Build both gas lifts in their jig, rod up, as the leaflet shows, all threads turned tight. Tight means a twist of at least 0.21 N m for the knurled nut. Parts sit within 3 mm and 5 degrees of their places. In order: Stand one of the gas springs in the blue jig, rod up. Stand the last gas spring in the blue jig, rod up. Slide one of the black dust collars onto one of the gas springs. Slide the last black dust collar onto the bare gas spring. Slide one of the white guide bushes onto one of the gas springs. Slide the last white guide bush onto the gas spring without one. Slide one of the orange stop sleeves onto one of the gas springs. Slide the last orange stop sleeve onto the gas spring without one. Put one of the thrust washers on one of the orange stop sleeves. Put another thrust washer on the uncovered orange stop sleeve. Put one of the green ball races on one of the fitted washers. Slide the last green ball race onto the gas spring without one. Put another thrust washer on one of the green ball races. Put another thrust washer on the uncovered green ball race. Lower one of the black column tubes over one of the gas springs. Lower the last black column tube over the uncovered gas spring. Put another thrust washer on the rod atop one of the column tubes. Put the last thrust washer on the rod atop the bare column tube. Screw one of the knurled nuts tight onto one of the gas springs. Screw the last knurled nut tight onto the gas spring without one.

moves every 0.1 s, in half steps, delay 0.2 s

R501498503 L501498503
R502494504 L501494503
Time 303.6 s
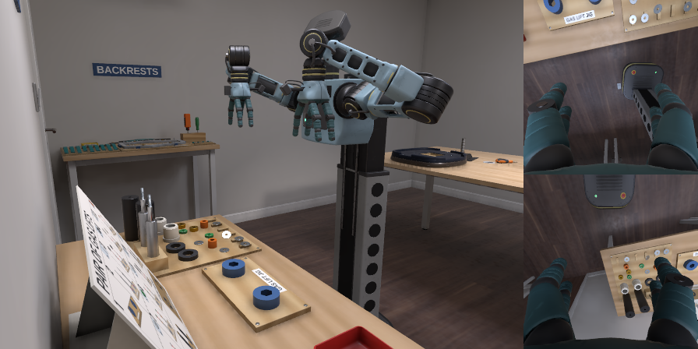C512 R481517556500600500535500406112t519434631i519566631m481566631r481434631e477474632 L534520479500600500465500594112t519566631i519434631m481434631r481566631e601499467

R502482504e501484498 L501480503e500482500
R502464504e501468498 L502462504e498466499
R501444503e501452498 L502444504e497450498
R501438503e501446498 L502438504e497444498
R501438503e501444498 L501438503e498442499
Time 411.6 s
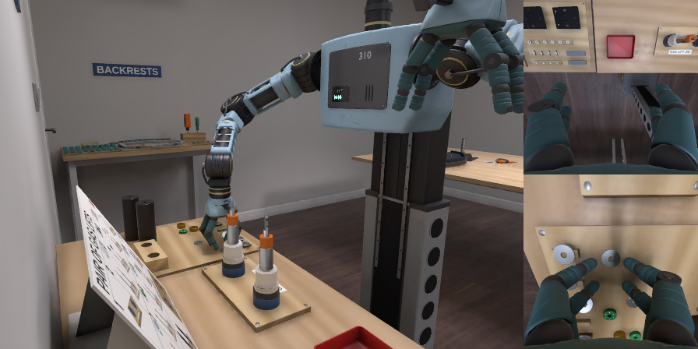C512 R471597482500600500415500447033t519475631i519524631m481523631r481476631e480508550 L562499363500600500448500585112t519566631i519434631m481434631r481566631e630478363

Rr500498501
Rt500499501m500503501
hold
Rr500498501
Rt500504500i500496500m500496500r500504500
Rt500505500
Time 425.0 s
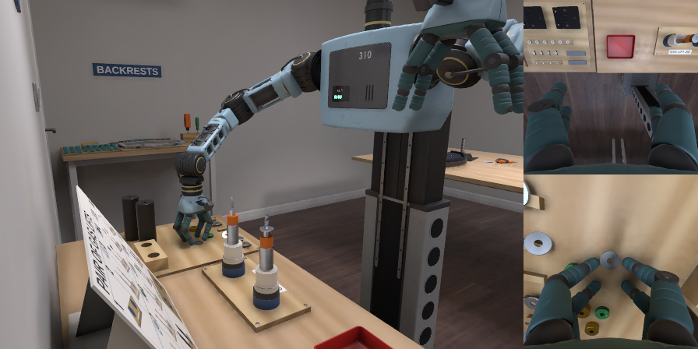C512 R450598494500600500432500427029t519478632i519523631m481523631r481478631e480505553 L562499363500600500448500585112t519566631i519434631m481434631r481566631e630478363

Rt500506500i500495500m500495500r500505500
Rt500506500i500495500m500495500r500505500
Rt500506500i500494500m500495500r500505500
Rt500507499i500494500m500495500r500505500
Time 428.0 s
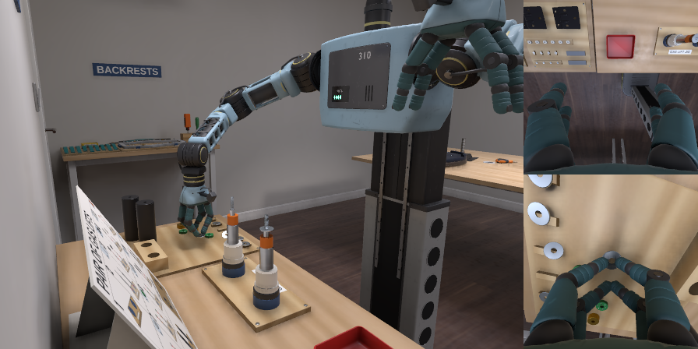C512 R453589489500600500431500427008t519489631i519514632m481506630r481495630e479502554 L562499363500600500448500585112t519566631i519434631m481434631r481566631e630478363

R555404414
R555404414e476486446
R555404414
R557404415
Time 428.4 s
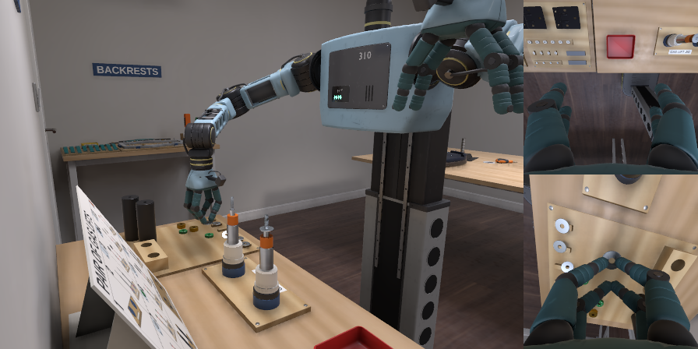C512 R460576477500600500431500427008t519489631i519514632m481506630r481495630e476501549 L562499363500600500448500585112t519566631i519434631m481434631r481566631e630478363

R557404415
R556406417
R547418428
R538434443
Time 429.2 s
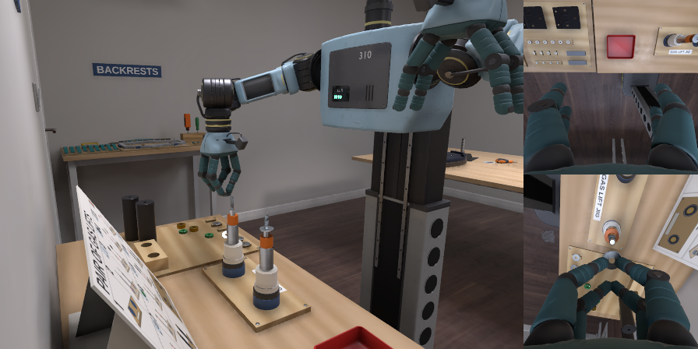C512 R476549452500600500432500427008t519489631i519514632m481506630r481495630e471497529 L562499362500600500448500585112t519566631i519434631m481434631r481566631e630478363

hold
hold
R510498494
R519498488
R524498484
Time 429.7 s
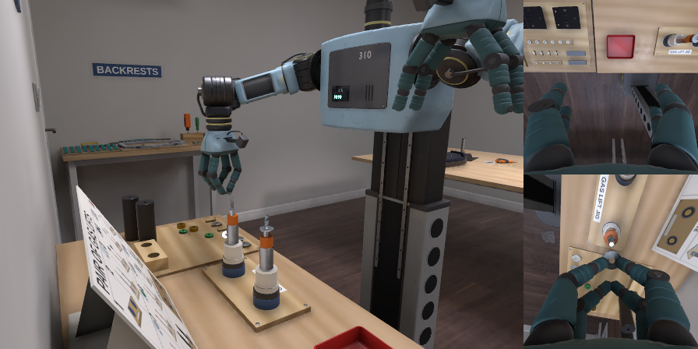C512 R476549452500600500432500427008t519489631i519514632m481506630r481495630e471497528 L562499362500600500448500585112t519566631i519434631m481434631r481566631e630478363

R522500483
R516502489
R510504494
R505504499
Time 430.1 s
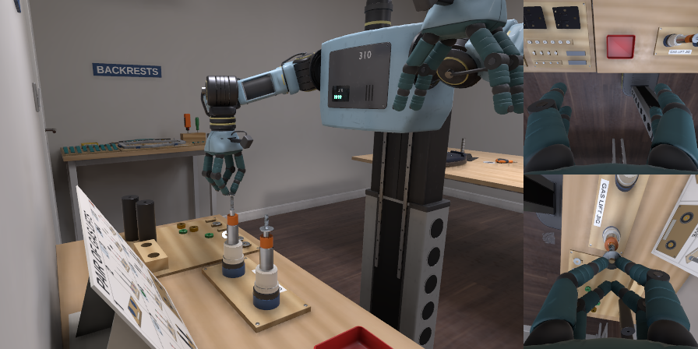C512 R479548449500600500432500427008t519489631i519514632m481506630r481495630e471497525 L562499362500600500448500585112t519566631i519434631m481434631r481566631e630478363

R502506501
R501506503
R501510503
R501514503
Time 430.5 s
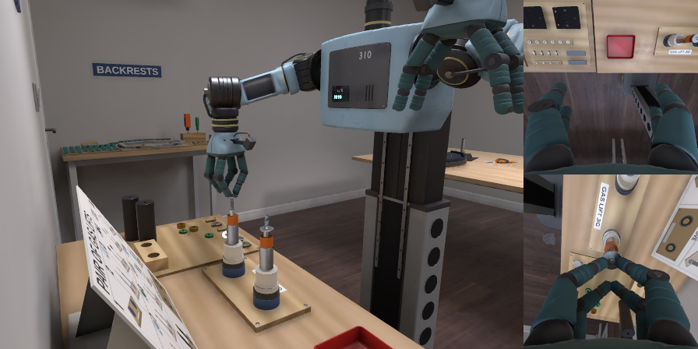C512 R480549448500600500431500427008t519489631i519514632m481506630r481495630e471498524 L562499362500600500448500585112t519566631i519434631m481434631r481566631e630478363

R501522503
R501526503
R501530503
R501528503
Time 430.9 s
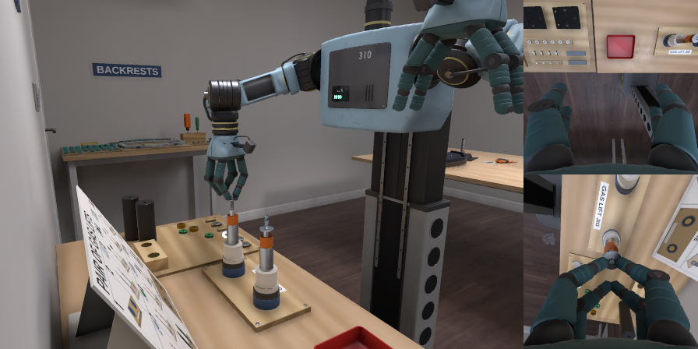C512 R480551448500600500432500427008t519489631i519514632m481506630r481495630e471499524 L562499362500600500448500585112t519566631i519434631m481434631r481566631e630478363

R501526503
R501518503
hold
hold
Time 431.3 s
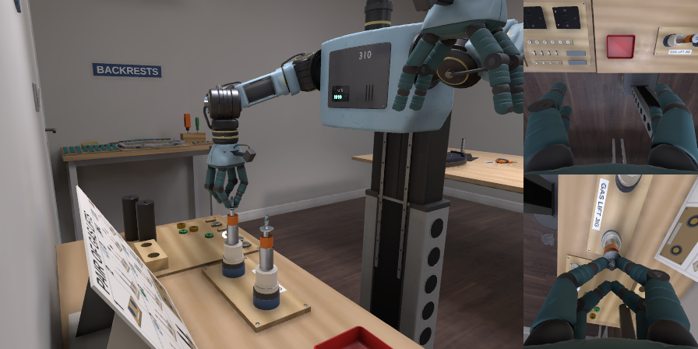C512 R480556448500600500432500427008t519489631i519514632m481506630r481495630e472500524 L562499362500600500448500585112t519566631i519434631m481434631r481566631e630478363

hold
Rt500509496i500484493m500490495r500510495
Rt500496499i500498497m500505499r500495499
Rt500482500i500514499m500522501r500478501
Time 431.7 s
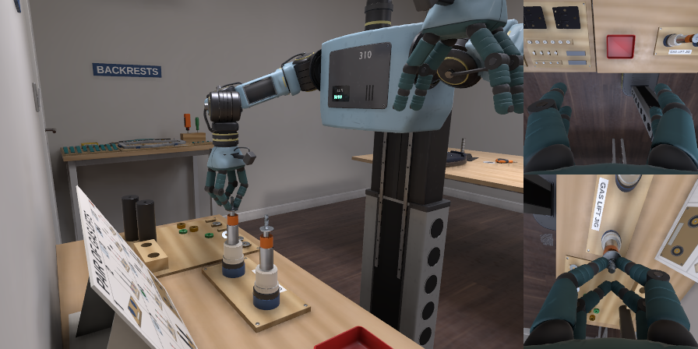C512 R480557448500600500431500427008t519489631i519514632m481506630r481495630e472501524 L562499362500600500448500585112t519566631i519434631m481434631r481566631e630478363

Rt500478500i500520500m500527501r500472501
Rt500480500i500521501r500477501
Rt500491500i500512500
Ri500505500
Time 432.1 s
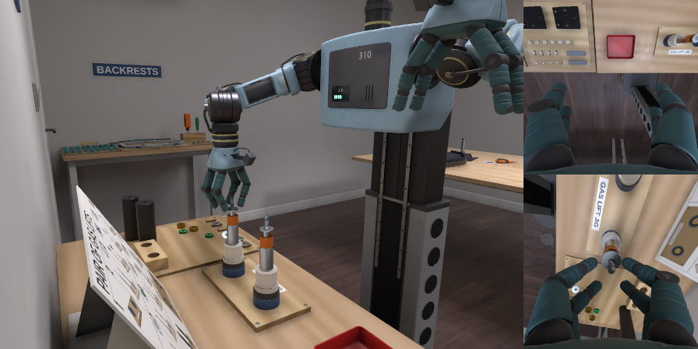C512 R480557448500600500431500427039t519471631i519526631m481526631r481475631e472501524 L562499362500600500448500585112t519566631i519434631m481434631r481566631e630478363

hold
R499486506
R497460512e493478508
R487458534e492474530
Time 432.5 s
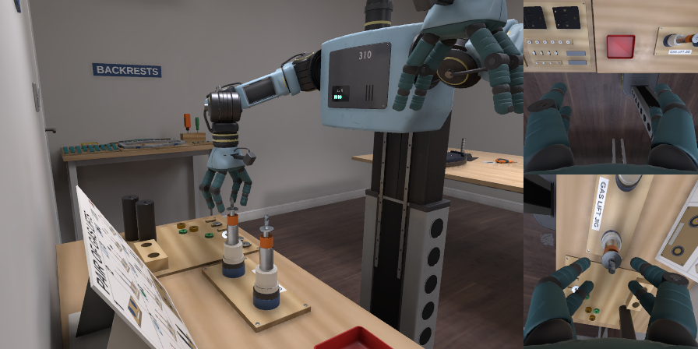C512 R480557448500600500432500427052t519466631i519534631m481533631r481467631e472501524 L562499362500600500448500585112t519566631i519434631m481434631r481566631e630478363

R472482567e496478565
R462520596
R455554612
R454574617
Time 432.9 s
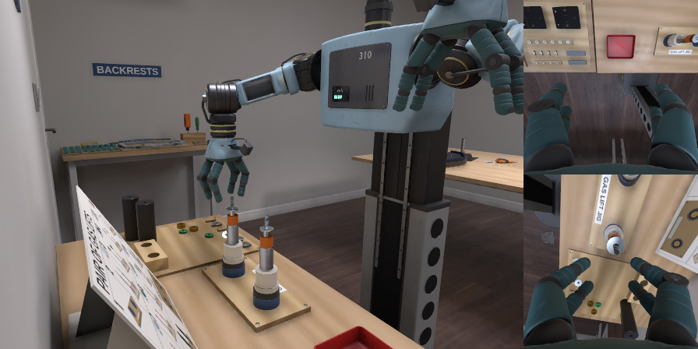C512 R478553452500600500432500427052t519466631i519534631m481534631r481466631e471498529 L562499362500600500448500585112t519566631i519434631m481434631r481566631e630478363

R452582616
R454584614
R454586614
R454586614
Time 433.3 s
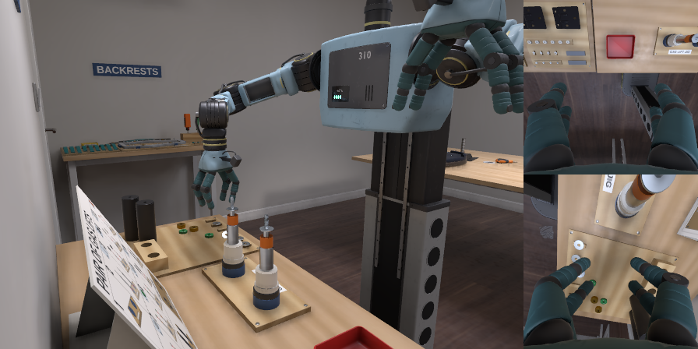C512 R470564472500600499432500427052t519466631i519534631m481534631r481466631e474498546 L562499363500600500448500585112t519566631i519434631m481434631r481566631e630478363

R455586615
R456584614
R455584612
R460580599
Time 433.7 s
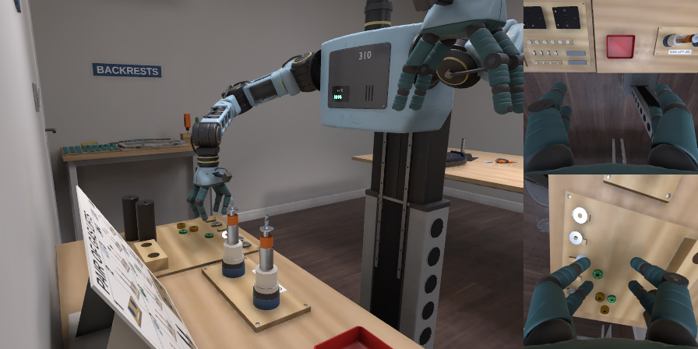C512 R463578489501600500432500427052t519466631i519534631m481534631r481466631e480498558 L562499363500600500448500585112t519566631i519434631m481434631r481566631e630478363

R469574577
R481558552
hold
R497516512
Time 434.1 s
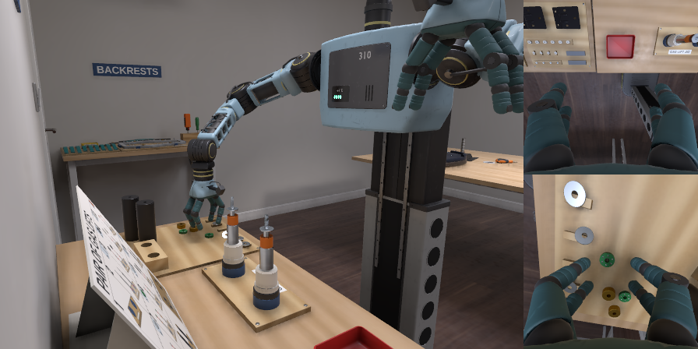C512 R456591504501600500432500427052t519466631i519534631m481534631r481466631e484498565 L562499363500600500448500585112t519566631i519434631m481434631r481566631e630478363

hold
hold
hold
hold
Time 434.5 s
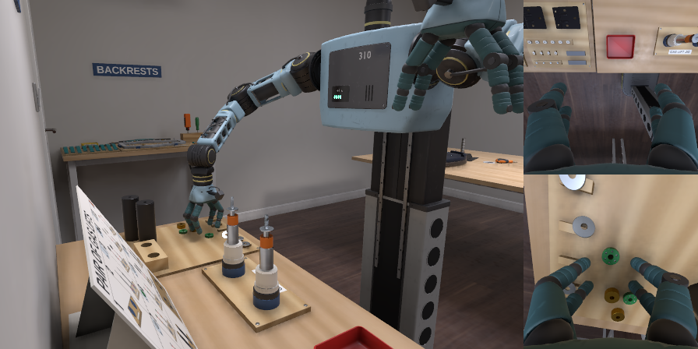C512 R456594507500600500432500427052t519466631i519534631m481534631r481466631e485499565 L562499363500600500448500585112t519566631i519434631m481434631r481566631e630478363

hold
R501498498
Re497494498
R501498498
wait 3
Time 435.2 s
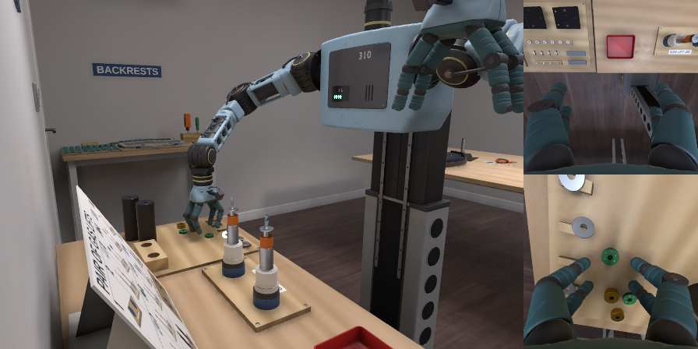C512 R456594506500600500432500427052t519466631i519534631m481534631r481466631e484498565 L562499363500600500448500585112t519566631i519434631m481434631r481566631e630478363

R503508502t500505500i500495500m500495500r500505500
R503516502
R503518502t500505500i500495500m500495500r500505500
R503516502t500505500i500495500m500495500r500505500
Rt500505500i500495500m500495500r500505500
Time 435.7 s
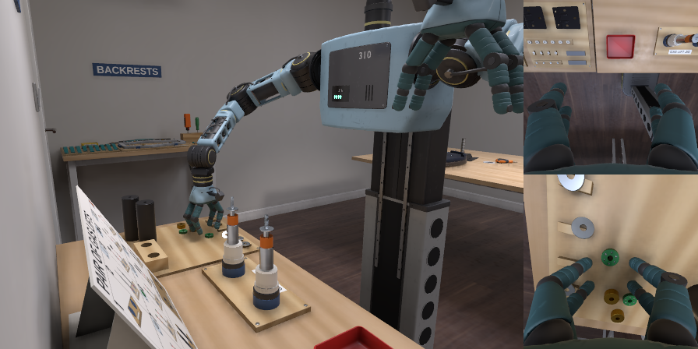C512 R456595506500600500432500427046t519469631i519531631m481531631r481469631e484498564 L562499363500600500448500585112t519566631i519434631m481434631r481566631e630478363

Rt500505500i500495500m500495500r500505500
Rt500505500i500495500m500495500r500505500
Rt500505500i500495500m500495500r500505500
Rt500505500i500495500m500495500r500505500
